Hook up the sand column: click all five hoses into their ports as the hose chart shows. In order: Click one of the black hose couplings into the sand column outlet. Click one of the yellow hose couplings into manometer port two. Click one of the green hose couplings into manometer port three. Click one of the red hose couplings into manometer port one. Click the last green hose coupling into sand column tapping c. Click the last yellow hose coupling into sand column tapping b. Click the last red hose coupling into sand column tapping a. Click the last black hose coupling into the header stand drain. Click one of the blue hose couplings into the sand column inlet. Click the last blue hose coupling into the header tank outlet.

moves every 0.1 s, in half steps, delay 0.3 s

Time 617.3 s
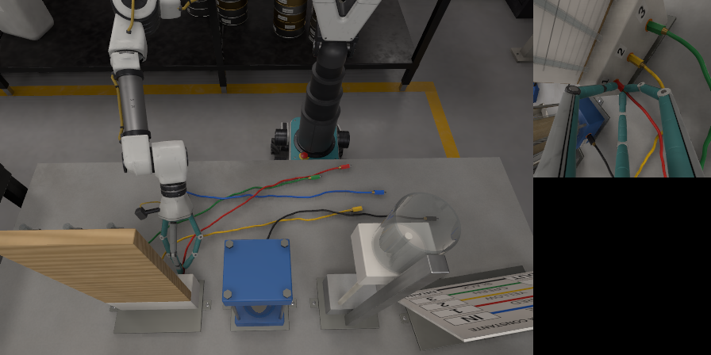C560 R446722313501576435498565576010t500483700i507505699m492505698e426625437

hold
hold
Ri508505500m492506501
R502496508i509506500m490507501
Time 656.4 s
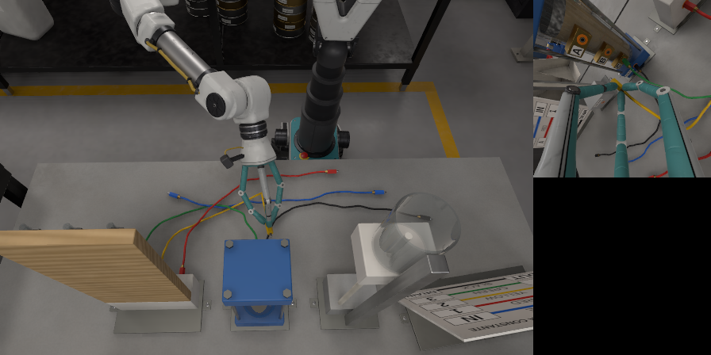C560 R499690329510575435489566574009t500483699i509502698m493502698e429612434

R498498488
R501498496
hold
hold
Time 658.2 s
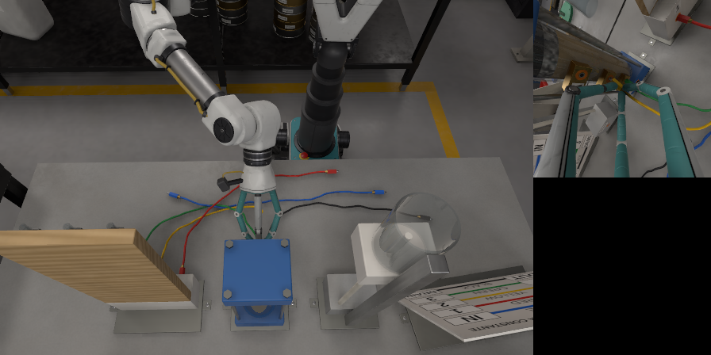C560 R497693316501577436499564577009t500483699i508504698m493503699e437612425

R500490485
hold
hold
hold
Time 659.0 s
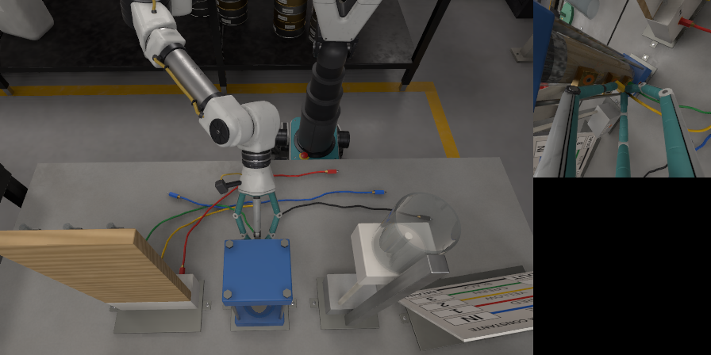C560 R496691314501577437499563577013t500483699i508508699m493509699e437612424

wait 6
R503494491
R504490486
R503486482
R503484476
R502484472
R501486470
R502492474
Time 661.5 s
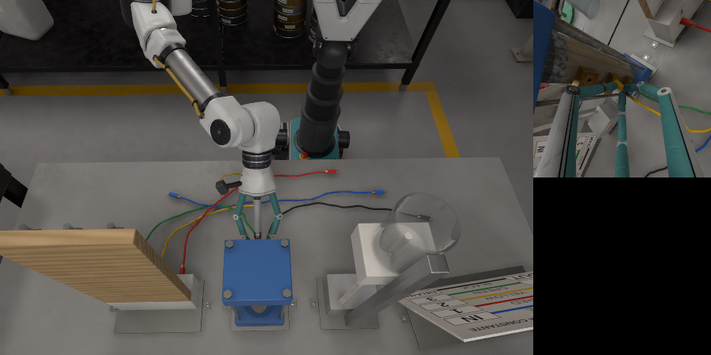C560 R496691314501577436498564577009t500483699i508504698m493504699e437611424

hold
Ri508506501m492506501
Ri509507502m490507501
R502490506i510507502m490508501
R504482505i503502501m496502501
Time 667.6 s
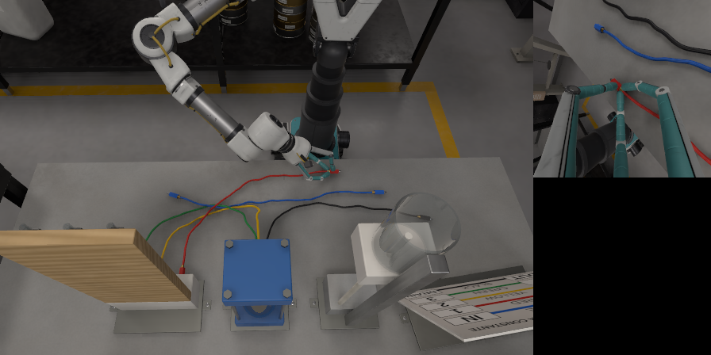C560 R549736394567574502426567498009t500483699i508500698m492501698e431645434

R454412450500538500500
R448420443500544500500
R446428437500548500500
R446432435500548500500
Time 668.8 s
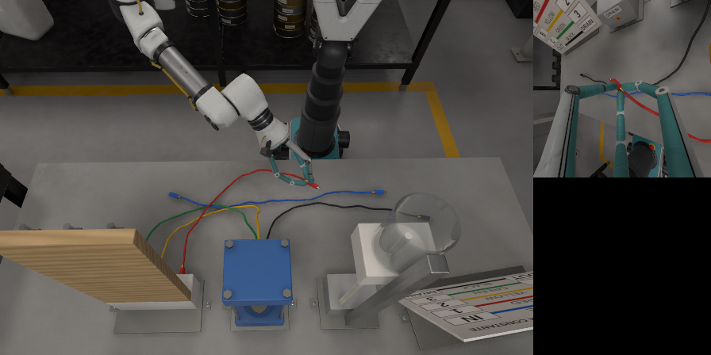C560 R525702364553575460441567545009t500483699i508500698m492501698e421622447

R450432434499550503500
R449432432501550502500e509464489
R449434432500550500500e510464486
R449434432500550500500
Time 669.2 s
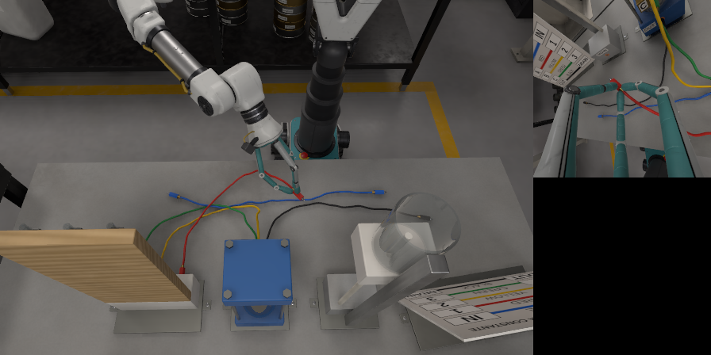C560 R516693354542574448454567558009t500483699i508500698m492501698e421618448

R451436432498550501500
R454440429499548503500
R460452420499548503500
R467466418501548502500
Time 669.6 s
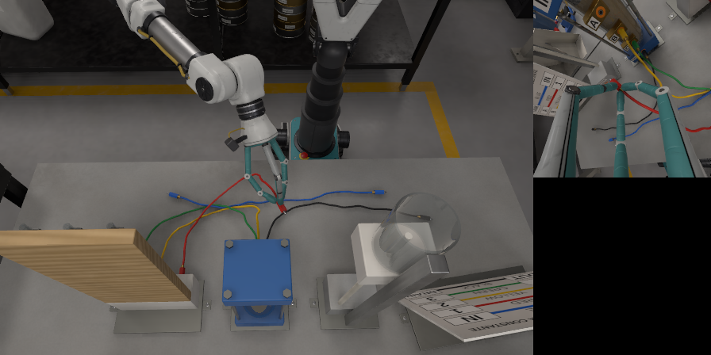C560 R505681340524575438475567570009t500483699i508500698m492501698e423610444

R480482431500538500500e540476447
R490492451498526501500e531482461
R496496474498514501500e518494477
R500496487499508503500
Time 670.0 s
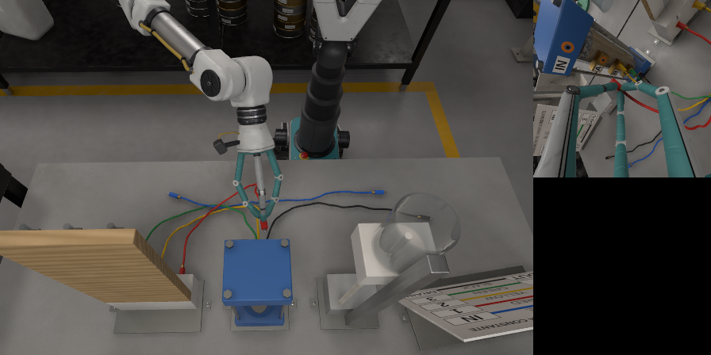C560 R497675326506575434493566575009t500483699i508500698m492501698e430606435

hold
R501498497
hold
hold
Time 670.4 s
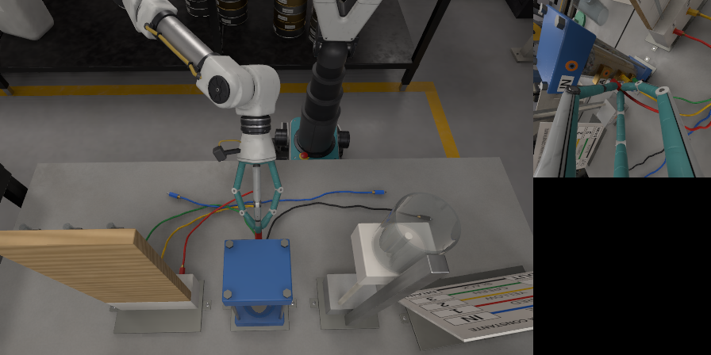C560 R496675322502574433498567574009t500483699i508500698m492501698e432605432

hold
R503496495502500499500
R500496487504500499500
R500494481506500498500
R497496478506500500500
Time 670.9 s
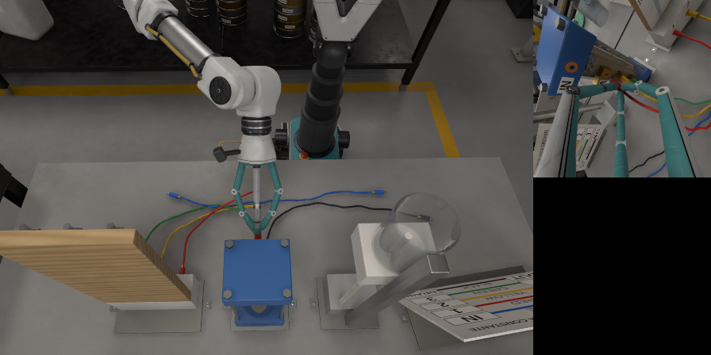C560 R496675322501574433498567574009t500483699i508500698m492501698e433605431

R501498483
R503502489
R506504492
R506506494
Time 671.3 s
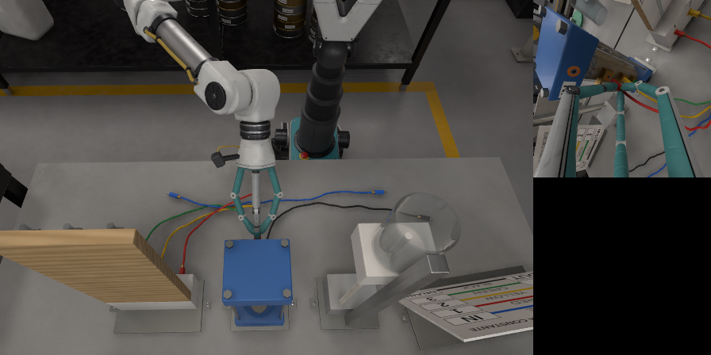C560 R496675319502576435498565576009t500483699i508500698m492501698e434604430

R506506494
R506502492
R502494487
R501484483
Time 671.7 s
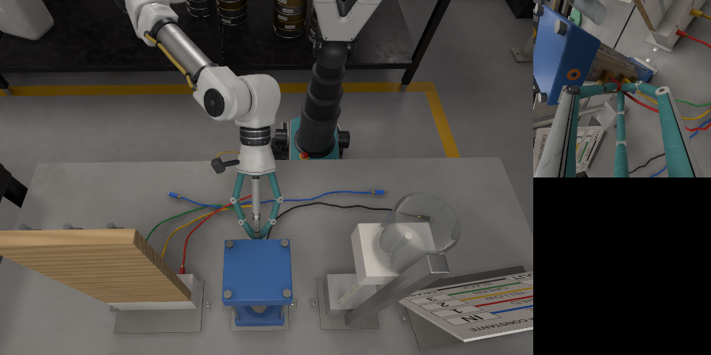C560 R496676317501577436498564577008t500483699i508501698m492501698e435605428

R500482479
R500484481
R501490483
hold
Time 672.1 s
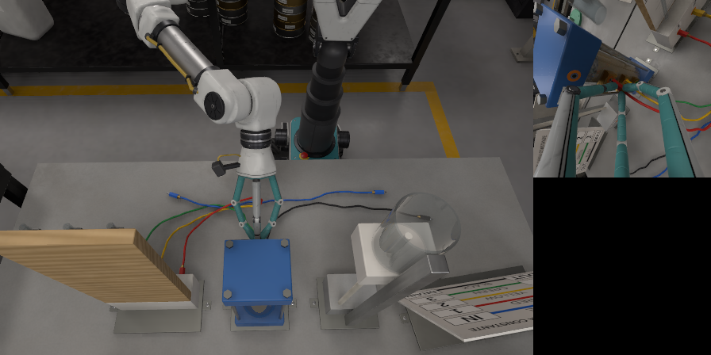C560 R496675316501577437498563577010t500484699i508505699m493505699e436605427

R503496489
Rm515490494
Rm515489494
hold
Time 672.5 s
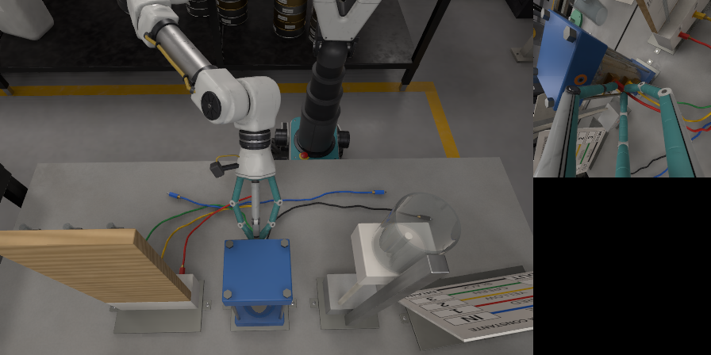C560 R496674314501578437498563577012t500484699i508507699m493508699e437605426

hold
R505496488
R506494486
R507492481
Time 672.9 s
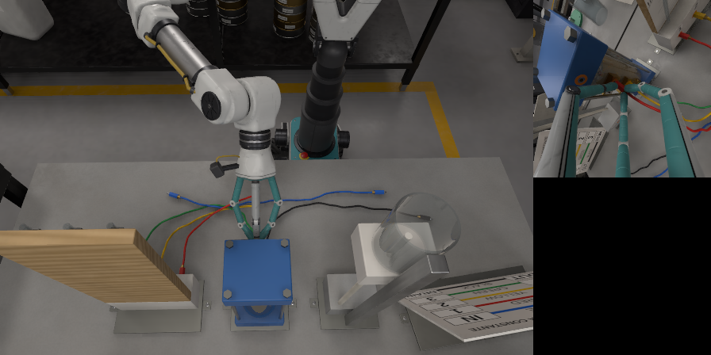C560 R496674314501578437498563578013t500484699i508507699m493508699e437605426

R505490477
R503488476
R502490474
R502492479
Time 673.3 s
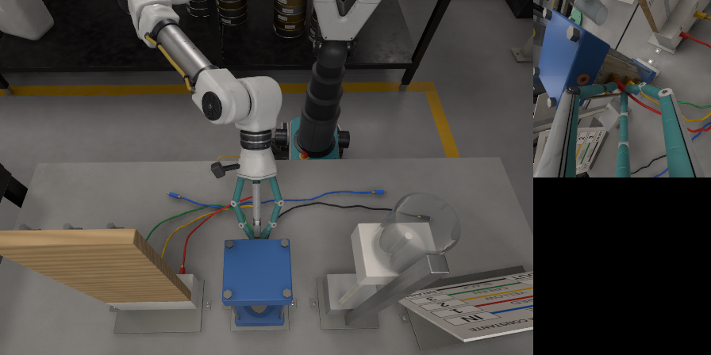C560 R496673314501578437498563578014t500484699i508509699m493509699e438605425

R502496480
hold
R501502485
R502504493
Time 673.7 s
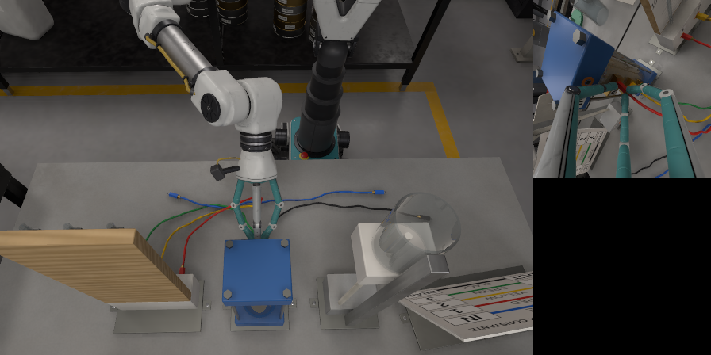C560 R496673312501578437498563578017t500484699i508512699m493512699e439604424

R502506506
R502506514e486502515
R502506520i484490494m515489494e485498518
R502504518i484495494m515494494
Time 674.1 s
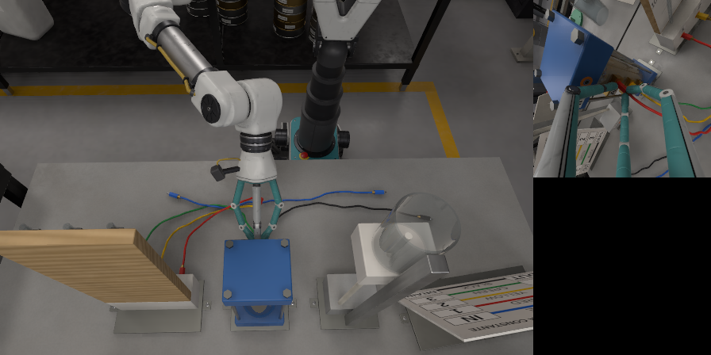C560 R496674313501578437498563578014t500484699i508510699m493510699e438605425

hold
hold
hold
Ri507507501m493507501
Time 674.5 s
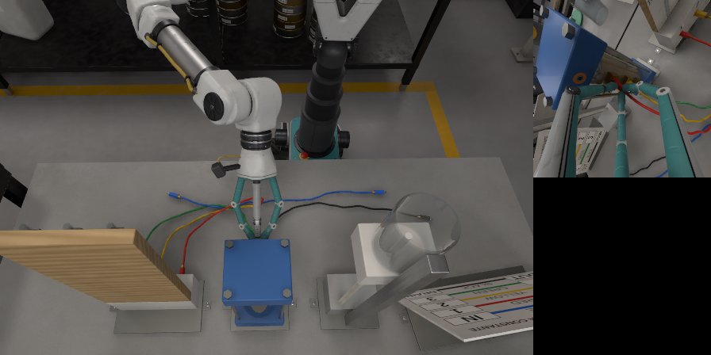C560 R496675315501577436498564577008t500484699i508502698m493502699e437604426

R504494505i509508501m491508501
R504490507i510509501m490509501
R502480506i504503501m495503501
R502462514i499499500m500499500
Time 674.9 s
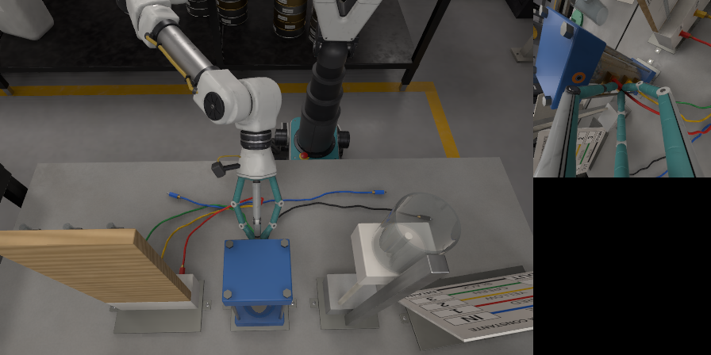C560 R496675315501577436498564577016t500484699i512507699m489507699e436604427

R507448529500498500500m502498500
R537458549500488500500
R570482562500478500500
R597516561500468500500e498506501
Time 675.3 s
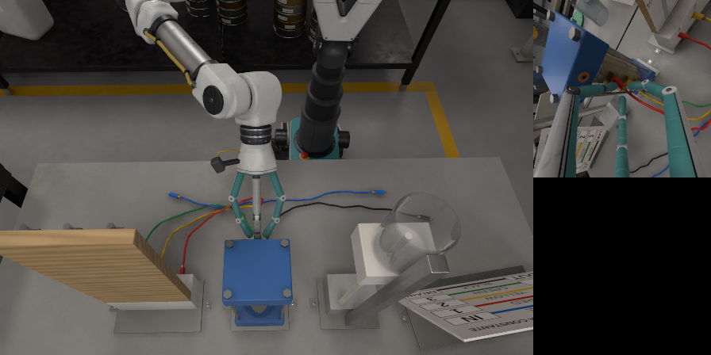C560 R496670317502577436498564577022t500484699i515509699m485509700e435603428

R609540553500464500500e506514487
R614556548500464500500e512516479
R615560543497464499500e515526474
R615564543497462499500e523526467
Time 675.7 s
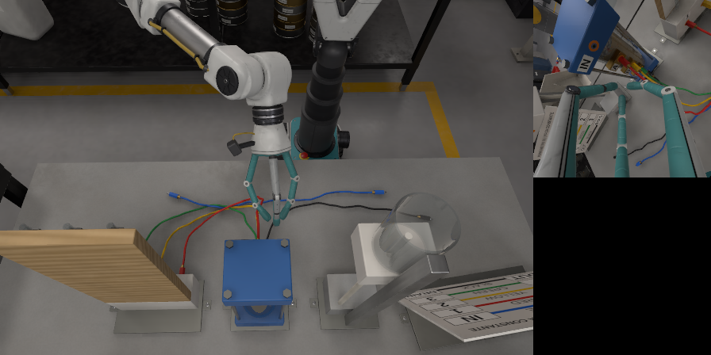C560 R510671326511577437486564576021t500484699i515509699m485508699e435602429

R615564543499462498500
R612564542499462498500
R615564543499462498500
R615566543499464498500e539532458
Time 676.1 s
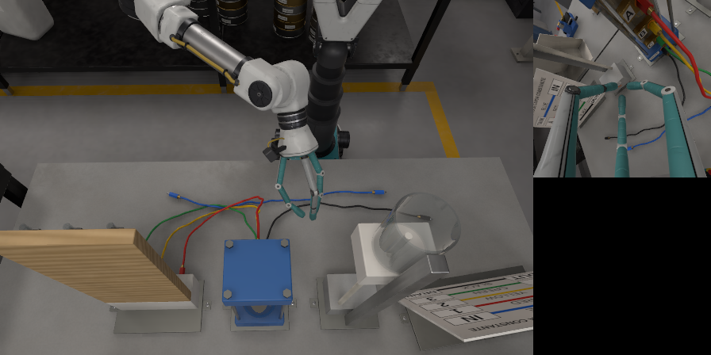C560 R527680332523576439473565571021t500484699i515509699m485508699e438605425

R614564541497464499500e545534456
R614564541497464499500e549530455
R614564541497462499500
R614564541499462498500
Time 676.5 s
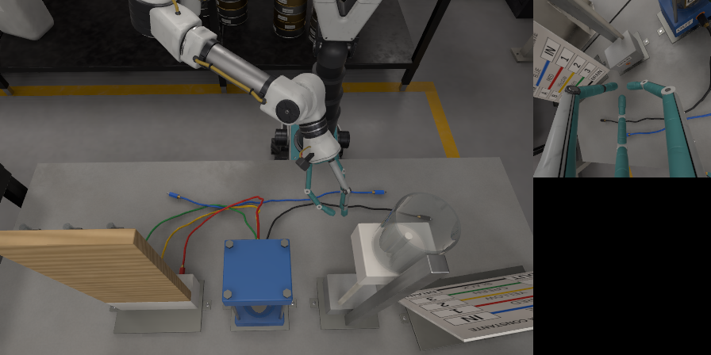C560 R549692340537576446457565563021t500484699i515509699m485508699e446611416

R614564541499462498500
R613564539499464498500e564544458
R616564541499464498500e571542458
R615564539499464498500e576546461
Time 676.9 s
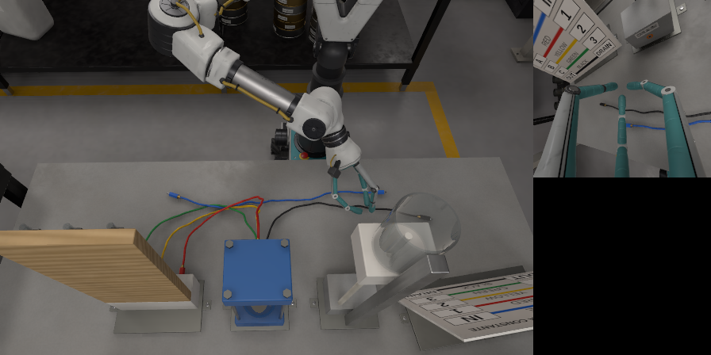C560 R569703347548575455445566552021t500484699i515509699m485508699e456617408

R613568539499464498500e576550463
R606576535497466499500
R594582533497470499500
R569570524499478498500
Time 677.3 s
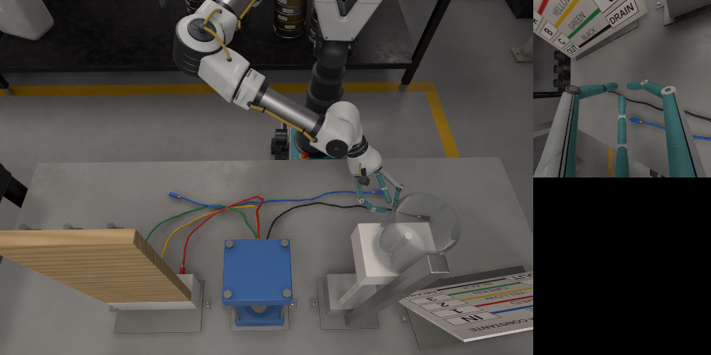C560 R589715354557575466436566539021t500484699i515509699m485508699e469624400

R543550518499486498500
R522528510
hold
R506504504
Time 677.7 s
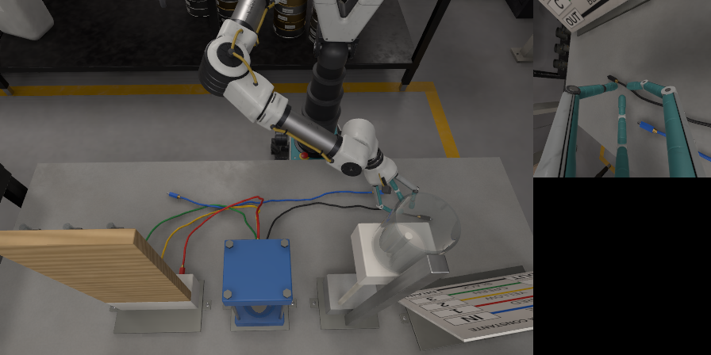C560 R602727359562575474431567529021t500484699i515509699m485508699e479634397

R503502503
hold
hold
hold
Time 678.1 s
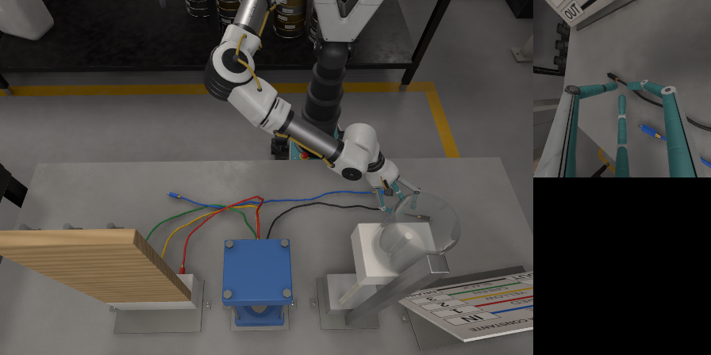C560 R603729359562574475431567528021t500484699i515509699m485508699e480635397

R520498496500492500500
R536500488500486500500
R551502484500482500500
R555506482500480500500
